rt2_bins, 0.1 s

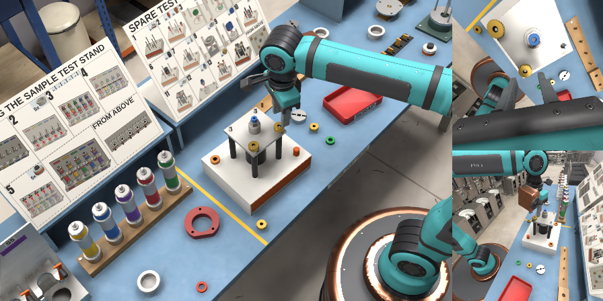R 493 30 239, 1 0 -100, 79 -62 1, 38. Camera 134 782 1216, 35 -49 -80, -86 -50 -7

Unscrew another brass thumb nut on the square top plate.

0 128 128 128 128 128 128 167
